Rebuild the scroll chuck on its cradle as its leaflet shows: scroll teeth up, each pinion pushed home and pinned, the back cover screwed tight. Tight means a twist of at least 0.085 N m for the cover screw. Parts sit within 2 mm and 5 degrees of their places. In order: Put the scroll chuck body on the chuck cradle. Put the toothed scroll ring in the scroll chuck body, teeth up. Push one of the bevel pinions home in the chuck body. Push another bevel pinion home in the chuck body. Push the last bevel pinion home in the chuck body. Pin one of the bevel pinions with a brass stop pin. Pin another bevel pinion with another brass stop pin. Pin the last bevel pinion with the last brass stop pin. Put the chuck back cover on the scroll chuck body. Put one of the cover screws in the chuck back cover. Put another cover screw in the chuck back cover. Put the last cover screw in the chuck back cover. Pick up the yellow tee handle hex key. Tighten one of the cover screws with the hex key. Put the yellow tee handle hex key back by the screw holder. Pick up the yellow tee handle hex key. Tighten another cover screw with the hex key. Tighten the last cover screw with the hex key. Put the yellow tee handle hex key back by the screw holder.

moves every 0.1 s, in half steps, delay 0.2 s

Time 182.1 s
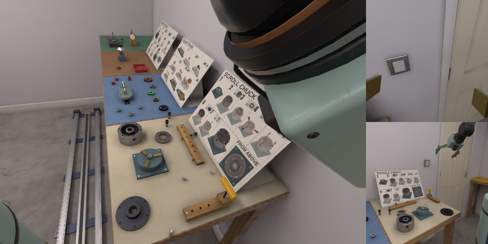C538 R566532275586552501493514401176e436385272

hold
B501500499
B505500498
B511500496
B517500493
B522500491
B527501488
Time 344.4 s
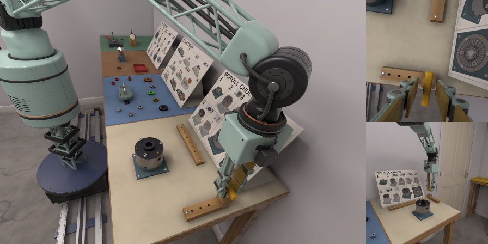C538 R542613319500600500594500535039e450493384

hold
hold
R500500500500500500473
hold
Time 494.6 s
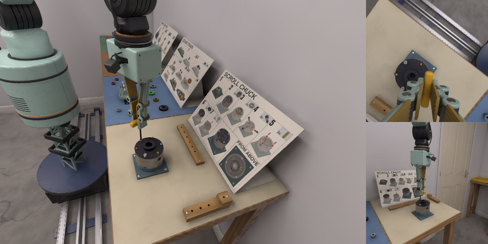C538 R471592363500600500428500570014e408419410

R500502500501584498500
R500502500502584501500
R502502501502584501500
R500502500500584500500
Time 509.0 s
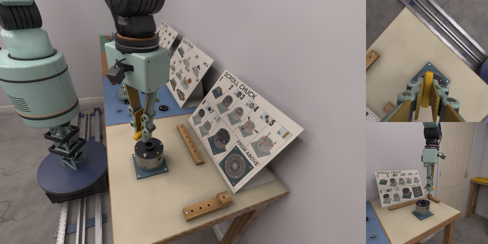C538 R477589346500600500413500550014e410425401

R500500500498416499500
R500500500498416499500
R501500498500416500500
R501502498500418500500
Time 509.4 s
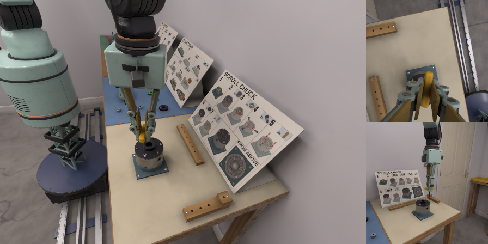C538 R477589346500600500400500491014e410425401

R501502498500432500500
R500502500500450500500
R500500500500474500500
hold
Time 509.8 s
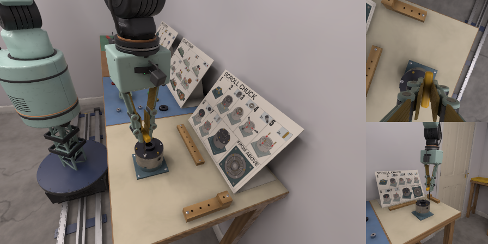C538 R477589345501600500419500441014e410425401

R500500500500498500500
hold
hold
R500502500
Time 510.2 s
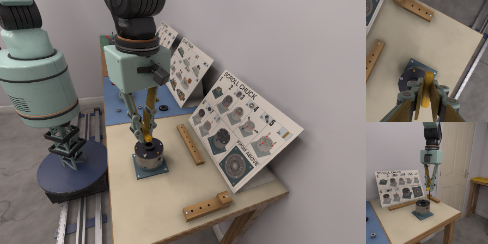C538 R477589345501600500424500435014e410425401

R500506500
R500510500
R500510500500506500500
R500506500500534500500
R500506500500564500500
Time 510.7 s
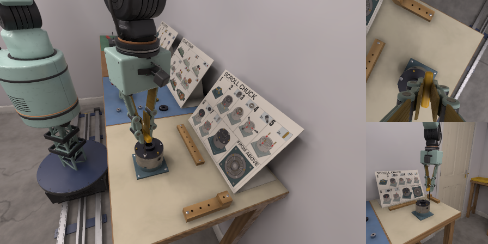C538 R478591345500600500424500435014e410426401

R500506500500580500500
R500504500500584500500
R500502500500584500500
R500502500500584500500
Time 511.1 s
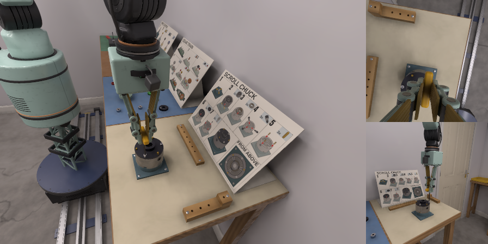C538 R478591345500600500405500468014e411426400

R500502500500584500500
R500502500500584500500
R500502500500584500500
R500502500500584500500
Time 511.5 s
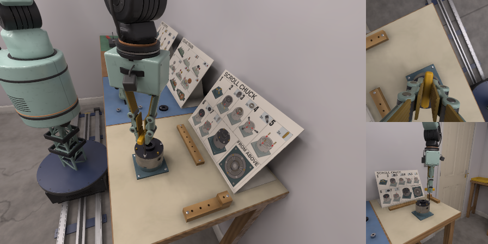C538 R478591345500600500404500528014e411426400

R499502502500584500500
R499502502501584498500
R500502500501584498500
R500502500500584500500
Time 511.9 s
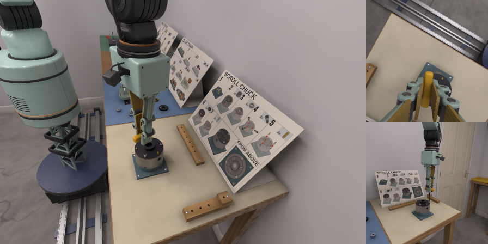C538 R477591346500600499437500578014e411426401

R500502500502584501500
R500502500500584500500
R500502500501584498500
R500502500500584500500
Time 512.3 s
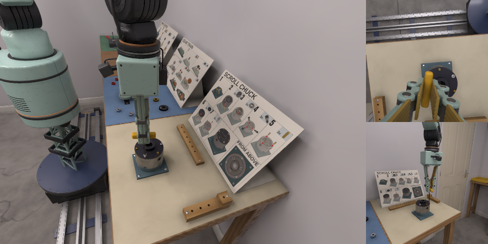C538 R477591346500600500493500600014e411426401

R500502500500584500500
R500502500500582500500
R500502500500582500500
R502502501500584500500
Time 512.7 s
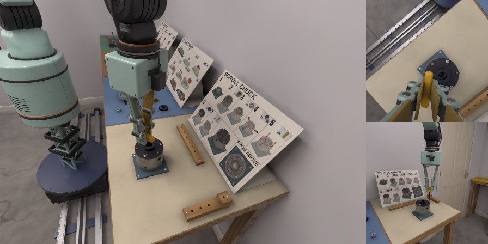C538 R477591346500600500552500586014e411426400

R502502501500584500500
R500502500500584500500
R500502500500584500500
R500502500500584500500
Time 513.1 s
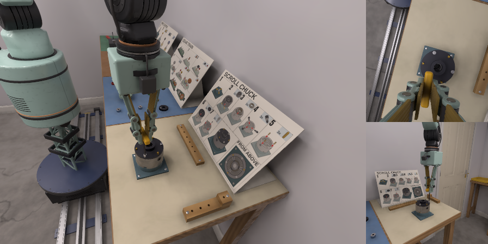C538 R477591346500600499591500541014e411426401

R500502500500584500500
R500502500501584498500
R500502500501584498500
R500502500500584500500
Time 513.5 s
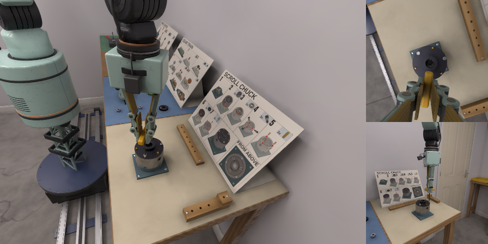C538 R477591346500600499598500482014e411426401

R501502498500584500500
R501502498502584501500
R500502500501584498500
R500500500500584500500
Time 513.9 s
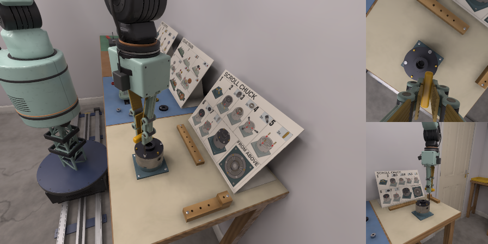C538 R478592346500600499570500429014e411426401

R500502500500584500500
R500502500500584500500
R500502500500584500500
R500500500500584500500
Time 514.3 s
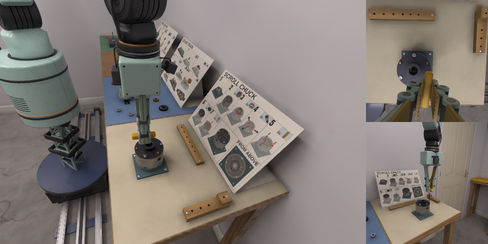C538 R478592346500600500517500401014e411426400

R500500500500578500500
R500500500500550500500
hold
hold
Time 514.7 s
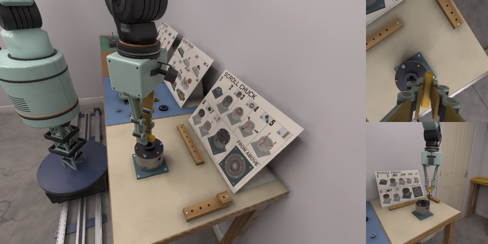C538 R478592346500600500458500409014e411426400

hold
R500494500500486500500
R499488502500470500500
R499488502500446500500
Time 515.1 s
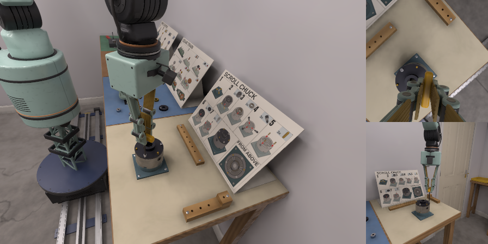C538 R478592345500600500451500413014e411426400

R500496500500426500500
R501500498500416500500
R500500500500416500500
R500500500500416500500
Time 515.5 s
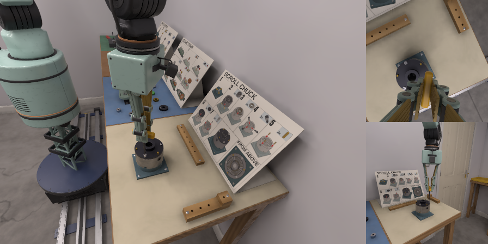C538 R477590346500600500485500401014e410425401

R500500500500416500500
R500500500500414500500
R500500500500414500500
R500500500500416500500
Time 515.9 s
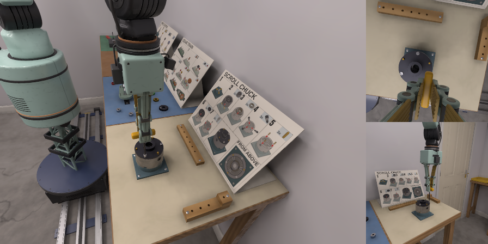C538 R478590346500600500545500410014e410425401

R500500500502416501500
R499498502500414500500
R500500500500414500500
R500500500500416500500
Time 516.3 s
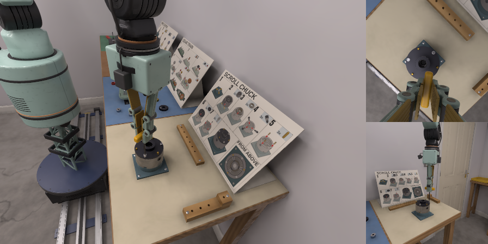C538 R477590346500600500588500453014e410425401

R500500500500416500500
R500500500500414500500
R500500500500414500500
R500500500499414502500
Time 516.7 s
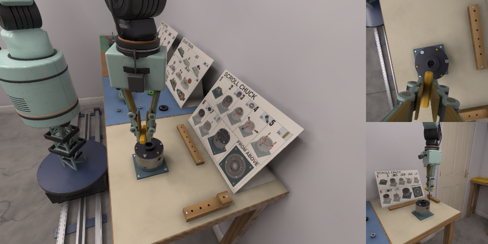C538 R477590346500600500599500512014e410425401

R498500499499414502500
R500500500500414500500
R500500500500414500500
R500500500500414500500
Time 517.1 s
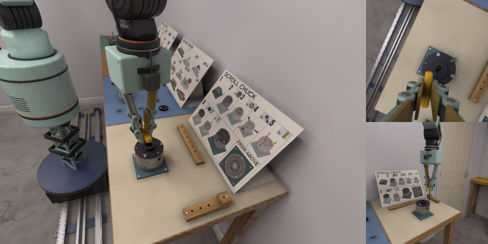C538 R477590346500600500573500568014e410425401

R500498500500416500500
R498500499500416500500
R500500500500414500500
R500500500500414500500
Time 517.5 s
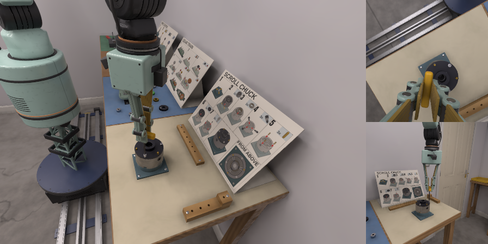C538 R477590346500600500520500598014e410425401

R500500500500414500500
R500500500500416500500
R500500500500414500500
R500500500500414500500
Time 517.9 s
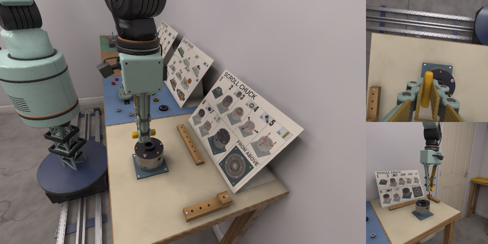C538 R477590346500600500460500591014e410425401

R500500500500414500500
R500500500500416500500
R501500498500416500500
R501498498500414500500
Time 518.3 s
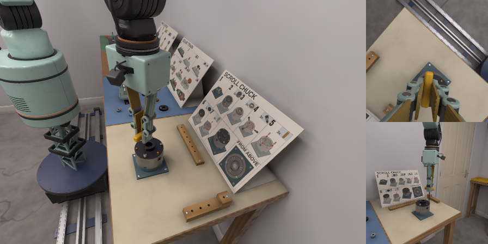C538 R477590346500600500414500551014e410425401

R500502500500424500500
R500508500500456500500
R500514500500496500500
R500510500500538500500
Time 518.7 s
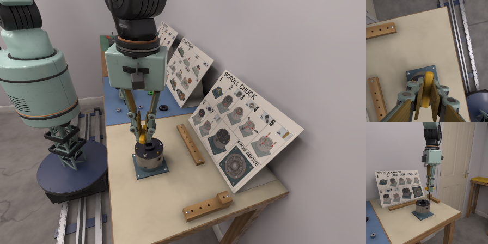C538 R477590345500600500400500494014e410425401

R499502502500568500500
R499500502500584500500
R500500500500586500500
R500500500502584501500
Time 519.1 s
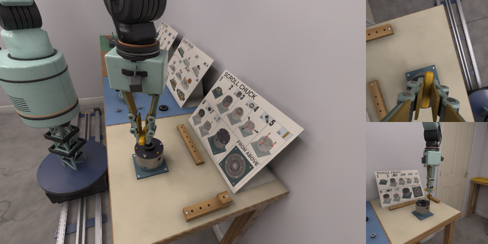C538 R477592345500600500401500513014e411426400

R500500500502582501500
R500500500502582501500
R499500502500584500500
R499500502500584500500
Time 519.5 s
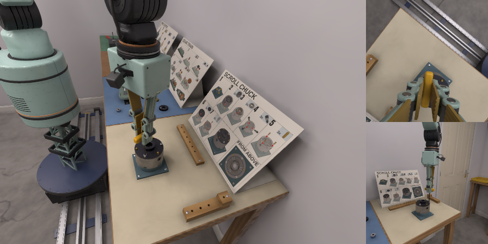C538 R477592345500600500426500568014e411426400

R499500502500584500500
R500500500500584500500
R500502500502584501500
R500502500502584501500
